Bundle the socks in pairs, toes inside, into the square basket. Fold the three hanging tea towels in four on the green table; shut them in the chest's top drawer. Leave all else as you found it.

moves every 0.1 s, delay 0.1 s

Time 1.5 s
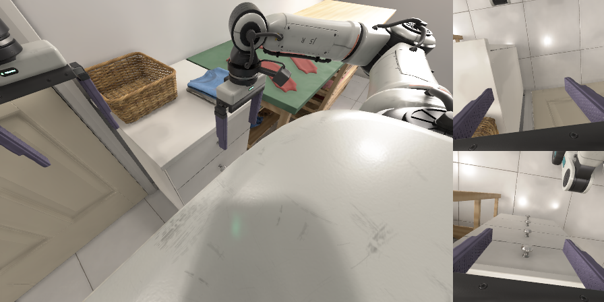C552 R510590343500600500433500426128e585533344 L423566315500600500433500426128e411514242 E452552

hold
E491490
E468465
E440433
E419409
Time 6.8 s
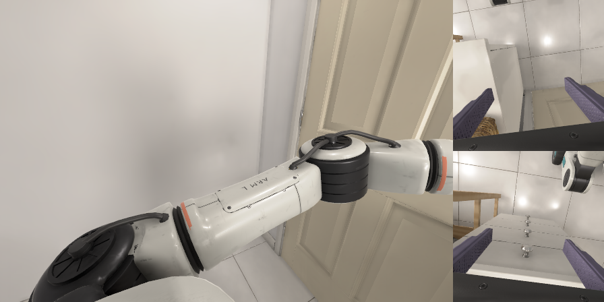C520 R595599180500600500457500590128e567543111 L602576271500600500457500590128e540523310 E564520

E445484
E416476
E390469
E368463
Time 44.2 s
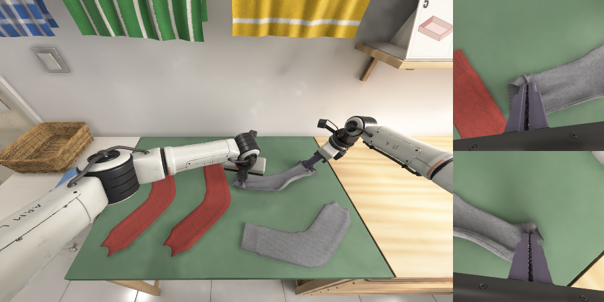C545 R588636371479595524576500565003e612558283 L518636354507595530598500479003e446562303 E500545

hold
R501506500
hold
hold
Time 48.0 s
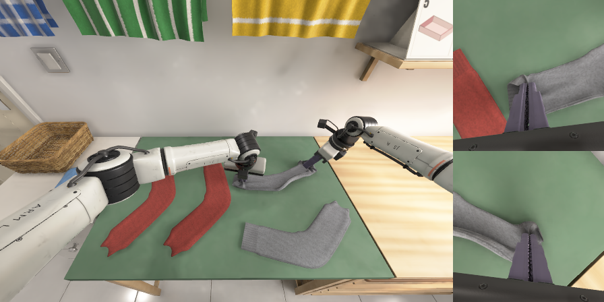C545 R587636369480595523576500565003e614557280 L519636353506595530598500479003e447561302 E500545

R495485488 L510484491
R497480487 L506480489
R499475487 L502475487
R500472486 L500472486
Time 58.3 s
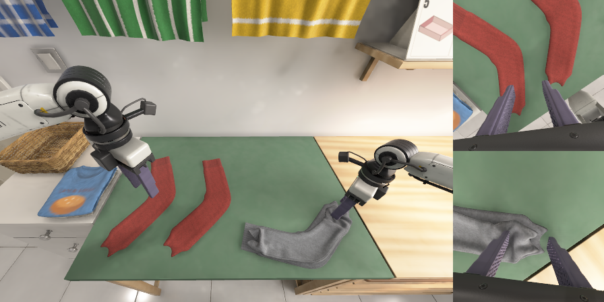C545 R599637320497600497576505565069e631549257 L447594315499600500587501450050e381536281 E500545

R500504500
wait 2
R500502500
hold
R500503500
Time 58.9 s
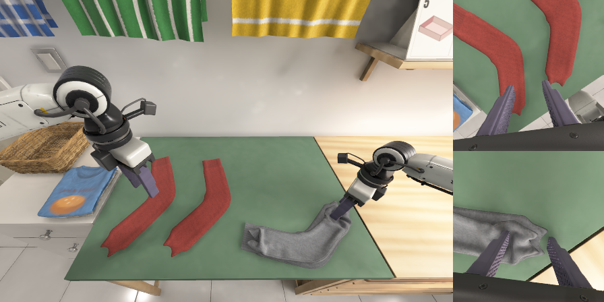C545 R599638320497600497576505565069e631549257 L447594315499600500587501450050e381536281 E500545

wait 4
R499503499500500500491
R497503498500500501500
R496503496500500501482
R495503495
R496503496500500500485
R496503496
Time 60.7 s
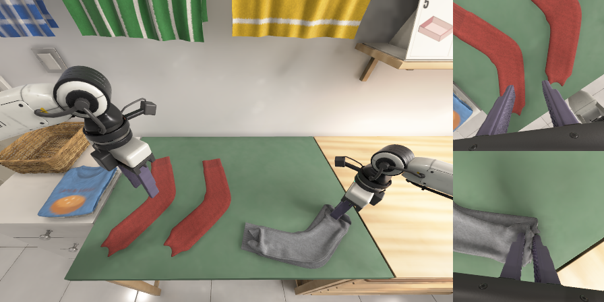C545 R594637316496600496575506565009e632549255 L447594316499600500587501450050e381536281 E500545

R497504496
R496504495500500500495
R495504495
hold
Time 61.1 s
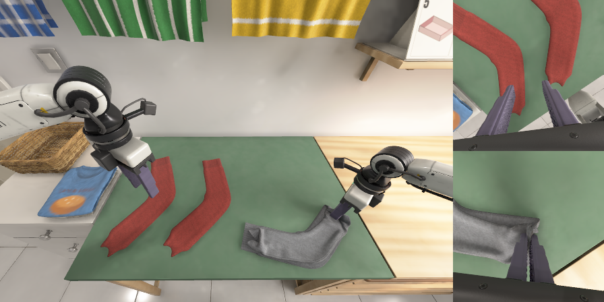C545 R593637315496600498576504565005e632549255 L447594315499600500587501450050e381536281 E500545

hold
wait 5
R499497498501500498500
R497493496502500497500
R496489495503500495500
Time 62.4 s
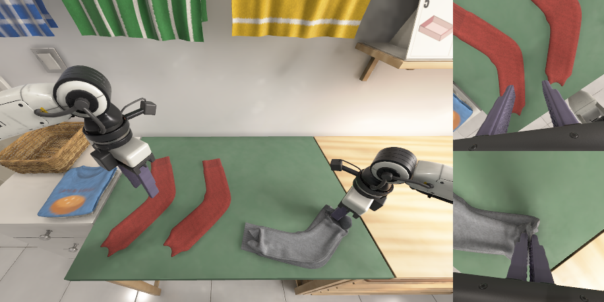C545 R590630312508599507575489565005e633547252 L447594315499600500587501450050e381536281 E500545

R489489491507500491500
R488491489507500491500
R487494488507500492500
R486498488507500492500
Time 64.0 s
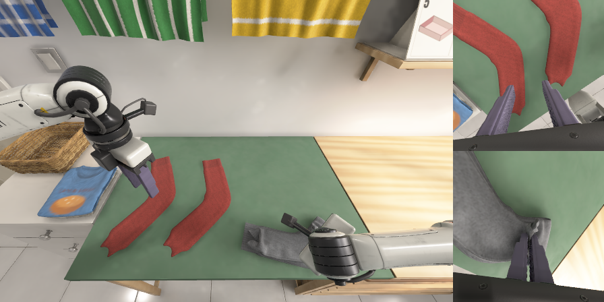C545 R573633298543583537563444554005e618564272 L447594315499600500587501450050e381536281 E500545

R498501498498500502510
R496502497496500504516e506491500
R496502496496500505500e506490499
R496501495496500506527
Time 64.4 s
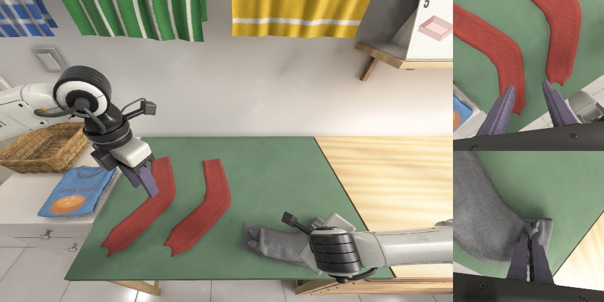C545 R572633298539586534565448556011e620561271 L447594315499600500587501450050e381536281 E500545

R496501495495500506500
R495502496495500505500
R494501495495500506500
R492500494494500507500
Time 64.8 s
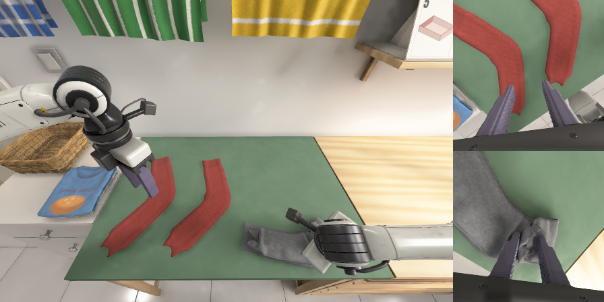C545 R570634295532591527569458559032e623558269 L447594315499600500587501450050e381536281 E500545

R492500493494500508500
R492500493493500508500
R492500493493500507500
R493498493494500507503
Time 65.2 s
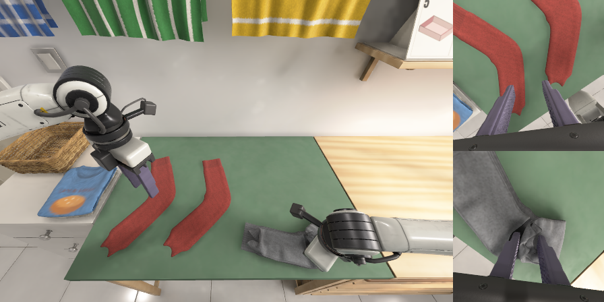C545 R566634292520596518573473563032e625556266 L447594315499600500587501450050e381536281 E500545

R496489496494500507500
R498480499494500506506
R500476500495500506500
R502477501495500506511
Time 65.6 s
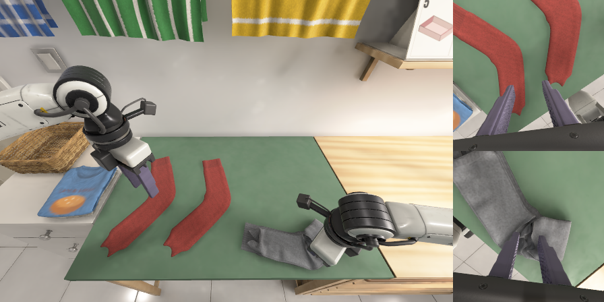C545 R565628291511599509575486565038e629550261 L447594315499600500587501450050e381536281 E500545

R510484510496500504500
R519492520497500503511
R524496523497500503500
R525495523497500503510
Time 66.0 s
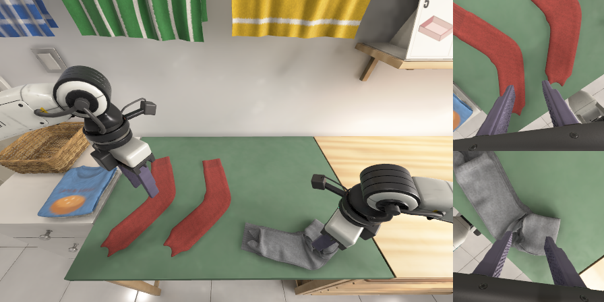C545 R571621296504600504576495565060e633545255 L447594315499600500587501450050e381536281 E500545

R524495524498500503500
R522496522498500502500
R513497513
R504499505
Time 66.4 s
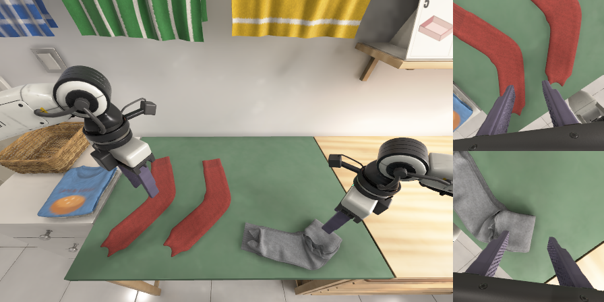C545 R580619306500600500576500565070e633543253 L447594315499600500587501450050e381536281 E500545

hold
hold
R500500499
hold
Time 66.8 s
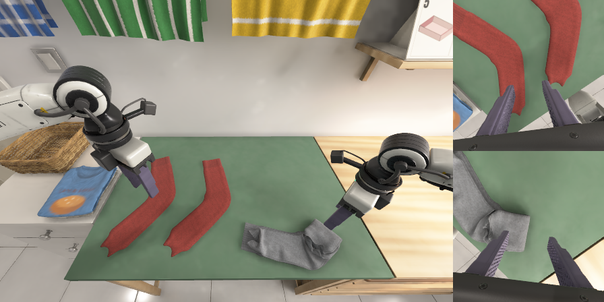C545 R581619306500600500576500565070e633543253 L447594315499600500587501450050e381536281 E500545

R499506497499500501493
R497517492497500503500
R496524489496501505486
R496525488496501506500
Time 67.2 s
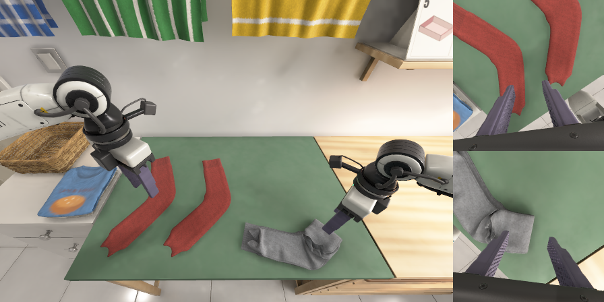C545 R580626303496600496576506565062e634544253 L447594315499600500587501450050e381536281 E500545

R497521490497500504500
R498515495
R499511500
R500510501
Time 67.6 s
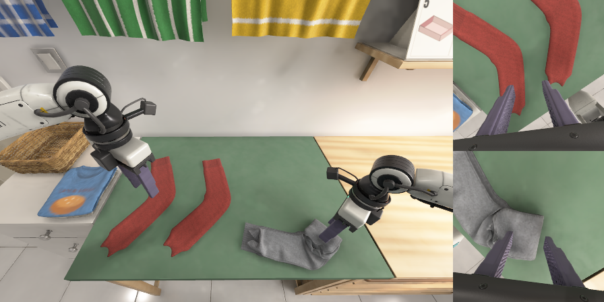C545 R579633301492599494576510565056e633546252 L447594315499600500587501450050e381536281 E500545

R500507500
R500503500
hold
hold
hold
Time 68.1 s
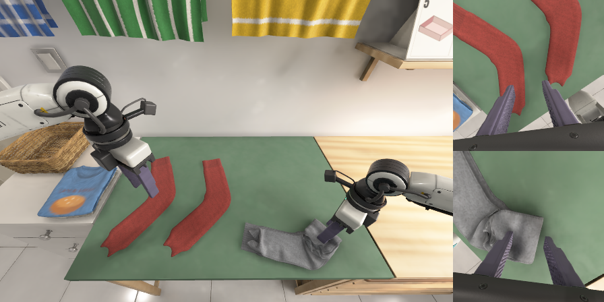C545 R579635301492599493576510565056e633547253 L447594315499600500587501450050e381536281 E500545

R500501500
R500503500
R500504499
R500503499
R500503499
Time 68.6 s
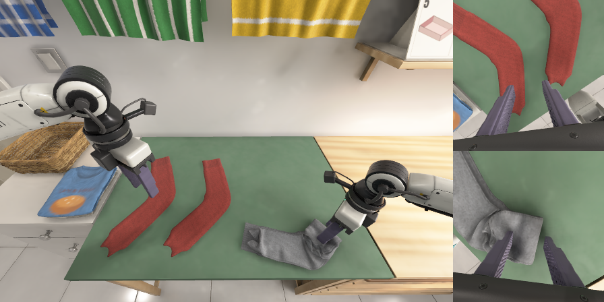C545 R579636301492599494576510565056e633547253 L447594315499600500587501450050e381536281 E500545

R500503500
R500503500
hold
R500503499
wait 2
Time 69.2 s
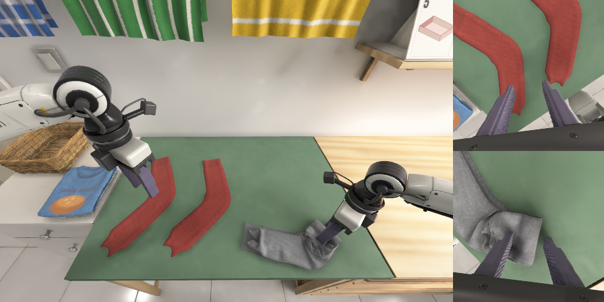C545 R579637301492599494576510565056e633547253 L447594315499600500587501450050e381536281 E500545

hold
R500503499500500500493
R499502498
R498502497499501499486
R498503497
R499503499500500499492
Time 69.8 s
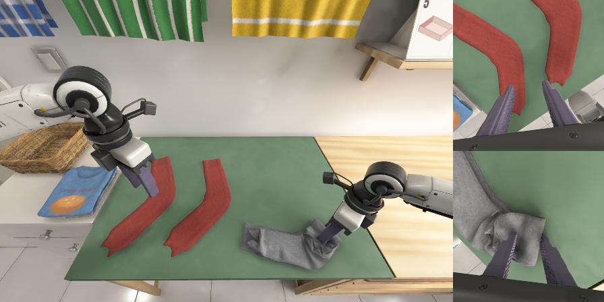C545 R578637300492599492576511564042e633548253 L447594315499600500587501450050e381536281 E500545

R499503499
R500503499501500500492
R499503498
R500504499500500499493
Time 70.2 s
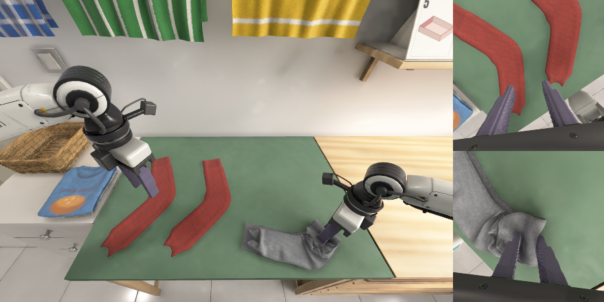C545 R577637299491599493576511564028e633548253 L447594316499600500587501450050e381536281 E500545

R499504498500500499500
R500503499501500499492
R499504498
R500504498500500499493
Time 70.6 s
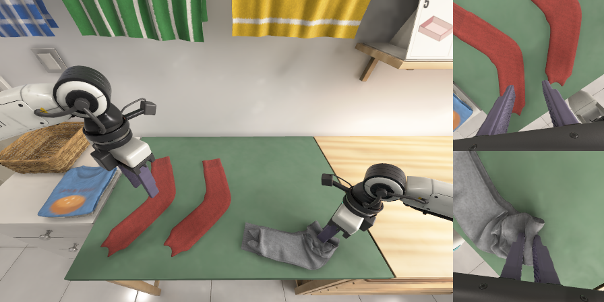C545 R576636299491599493576511564015e633548253 L447594316499600500587501450050e381536281 E500545

R499503498
R499504498500500499495
R499503498500500499495
R499503498
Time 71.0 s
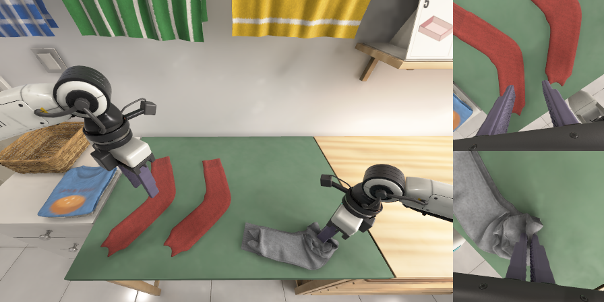C545 R575636298492599493576510564007e633548253 L447594316499600500587501450050e381536281 E500545

hold
hold
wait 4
R499495499501504498500
R497490498502508497500
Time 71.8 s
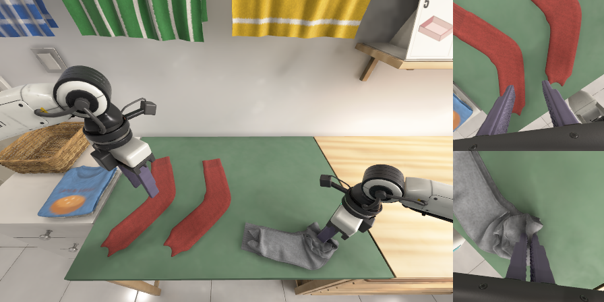C545 R575636298493600494577510564007e633548253 L447594315499600500587501450050e381536281 E500545

R495488498503510496500
R494486499504510494500
R491485499504509494500
R489486499503509495500
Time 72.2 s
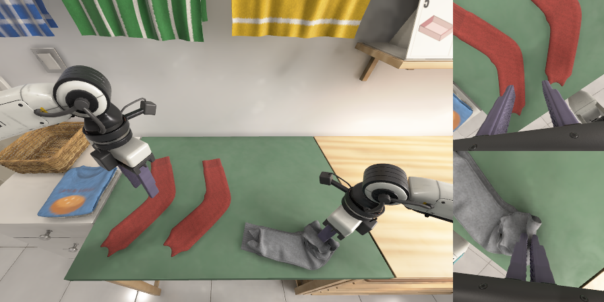C545 R573630297500600499585500552007e632548255 L447594315499600500587501450050e381536281 E500545

R487487499503510495500
R486489498503510494500
R485490497502509494500
R483491497502509494500
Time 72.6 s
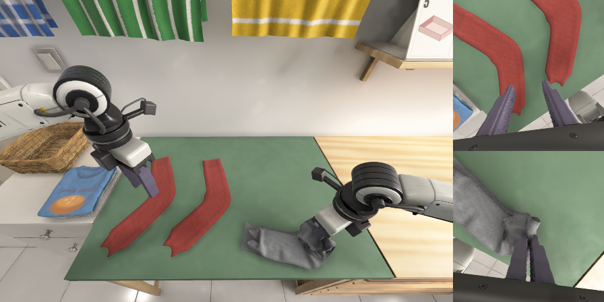C545 R567624296508600504592491539007e628550263 L447594315499600500587501450050e381536281 E500545

R482493498502510494500
R482494497502510493500
R482496497501509493500
R482498497501509494500e473503530
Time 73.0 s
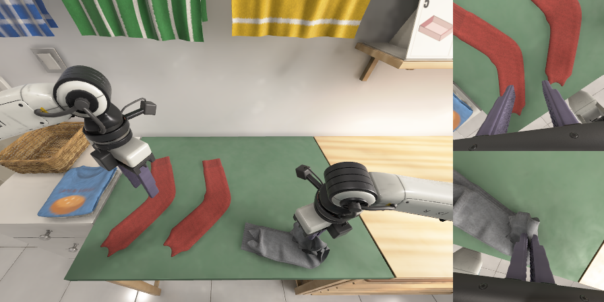C545 R559621295519598505595481525006e618555277 L447594315499600500587501450050e381536281 E500545

R482501497501510494500e472497530
R483502497501510494500e471496528
R484504497501509494500e471497525
R485506497500509494500e469495523
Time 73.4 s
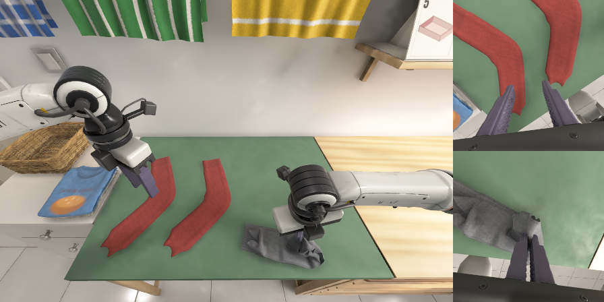C545 R551622294528596503595471510006e605554289 L447594315499600500587501450050e381536281 E500545

R487507497500510494500e470494520
R489509498500510494500e474496516
R491511499500509494500e474496514
R492511499500509494500e475497512
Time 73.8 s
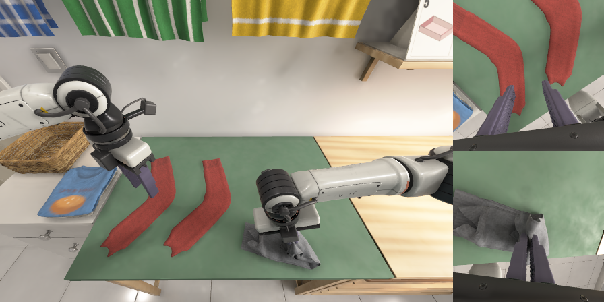C545 R545625293538592498592462497006e593552297 L447594315499600500587501450050e381536281 E500545

R494512499500510494500e478496510
R497513499499509494500e482496508
R499508500499505497500e488496505
Re498499501
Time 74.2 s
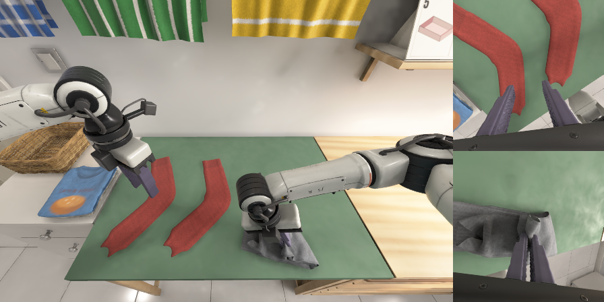C545 R543631293546588491587453485006e585550301 L447594315499600500587501450050e381536281 E500545

hold
hold
hold
hold
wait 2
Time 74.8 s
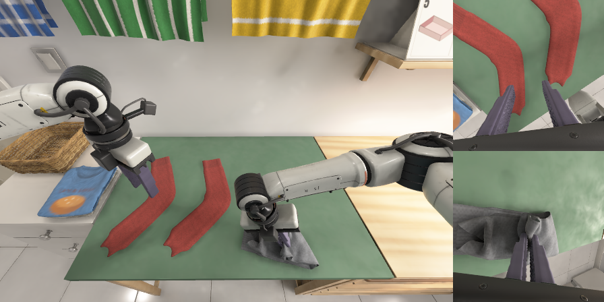C545 R543631293545589491587454485006e585550301 L447594315499600500587501450050e381536281 E500545

R497501500501500501504
R495501501501500503515
R494501501501500504500
R494502501501501504526
R494502501501501504500
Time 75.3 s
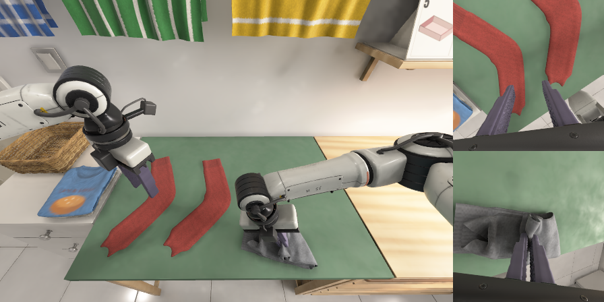C545 R541631293541591492589458484011e586551300 L447594315499600500587501450050e381536281 E500545

R494501502501500505500
R494500501502500507500
R493499501502500508500
R493499501501500509500
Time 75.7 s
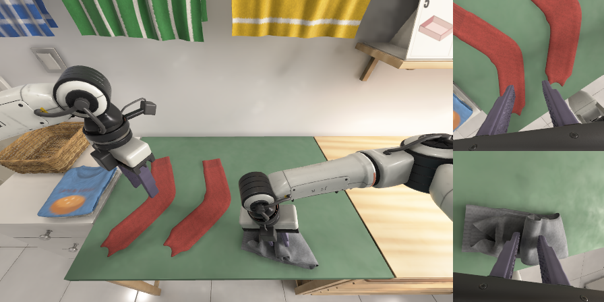C545 R538631293533594494593466483032e590550299 L447594315499600500587501450050e381536281 E500545

R493499501501500509500
R493499501502500509500
R493498502502500508503
R494491501501500507500
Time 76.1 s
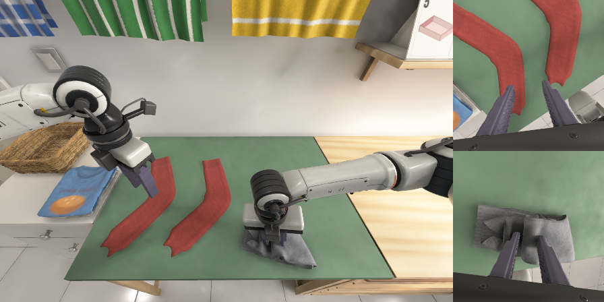C545 R535631294520598497596480482032e596550296 L447594315499600500587501450050e381536281 E500545

R496484500501500506506
R498481500501500506500
R497481501501500506513
R493483504500500505500
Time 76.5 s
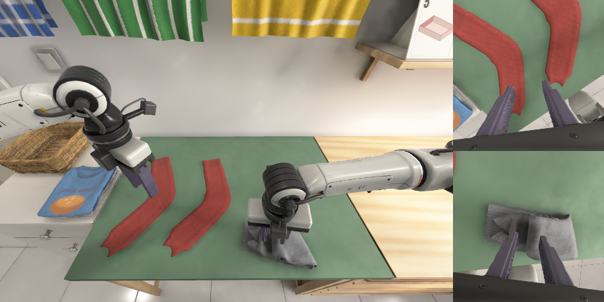C545 R534624295510599499598490482048e602546294 L447594315499600500587501450050e381536281 E500545

R488485507500500505513
R485486509501500505500
R486487508501500505500
R492492504
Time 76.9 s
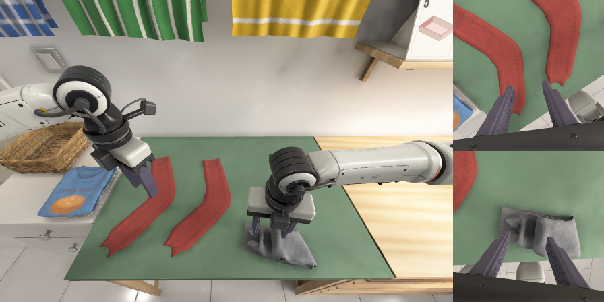C545 R528617298502600500598498482064e602544294 L447594315499600500587501450050e381536281 E500545

R498498502500500501500
R500500501
hold
R498502500500500500491
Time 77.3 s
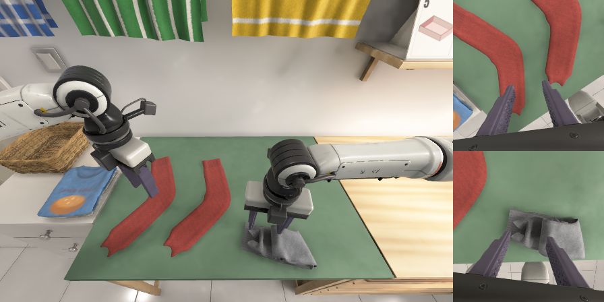C545 R527616298501600500598499482064e602544294 L447594315499600500587501450050e381536281 E500545

R490511501500501499500e485501508
R481521502500501497482e472507514
R477524503499501496500e467514514
R479524503499502496500
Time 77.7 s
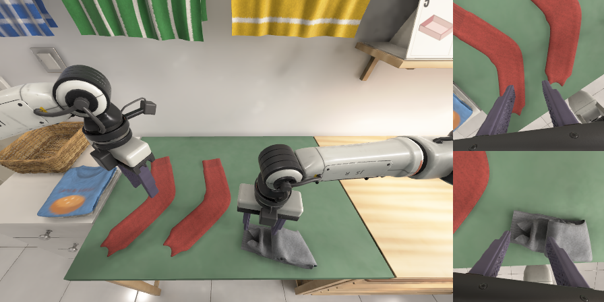C545 R521622299504600499598496481061e592547299 L447593315499600500587501450050e381536281 E500545

R487520501
R496516500
R500513500
R501513500
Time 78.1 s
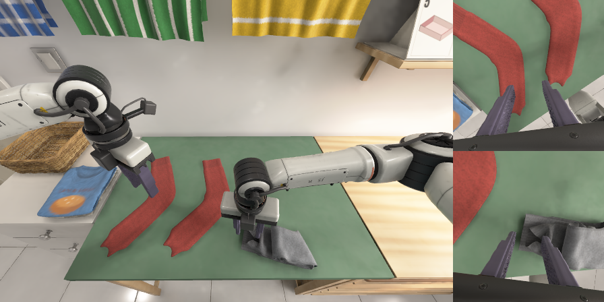C545 R517630300507600499598493479046e586552300 L447593315499600500587501450050e381536281 E500545

R500514500
R500513500
R500507500
R500502500
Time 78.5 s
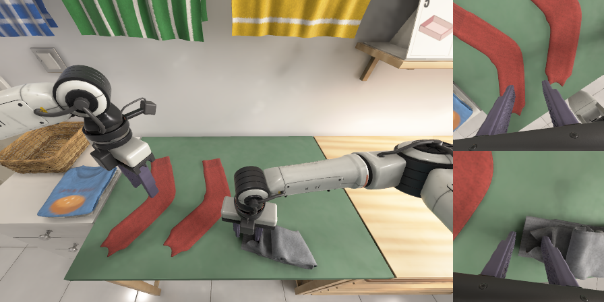C545 R517636300506600499598493479046e586554299 L447593315499600500587501450050e381536281 E500545

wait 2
R500501500
R500502500
R500503500
R500503500
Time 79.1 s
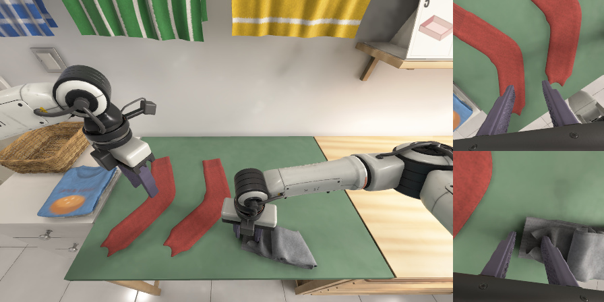C545 R517637300506600499598494479046e586555299 L447593315499600500587501450050e381536281 E500545

R500503500
R500504500
R500504500
hold
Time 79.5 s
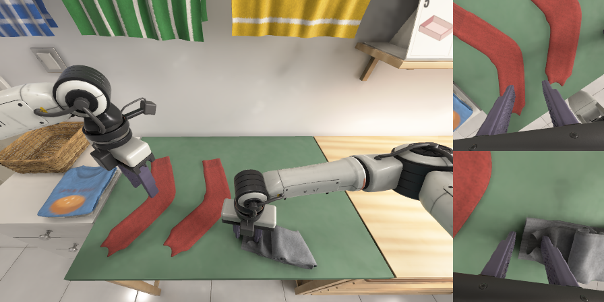C545 R517637300507600499598493480047e586555299 L447593316499600500587501450050e381536281 E500545

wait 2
R501503500500500500492
R502503499 L500500501
R504502499500500500484
R505502499
R503502499500499500488
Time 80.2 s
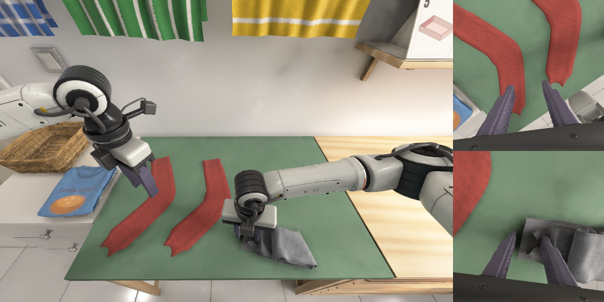C545 R518637300507600499598493479031e587555299 L447593316499600500587501450050e381536281 E500545

R503503499
R503503499500500501492
R504503499
R503503499500500501493
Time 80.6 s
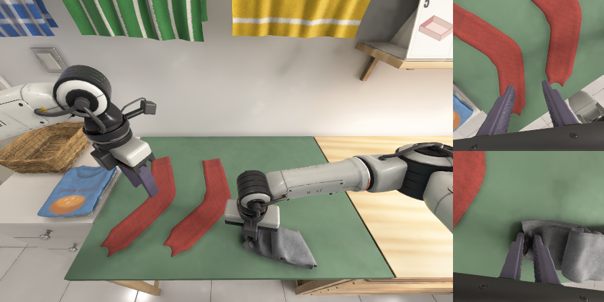C545 R519637299507600499598493480016e588555299 L447593316499600500587501450050e381536281 E500545

R504503499
R503503499
R504503499
R505503499499500500495
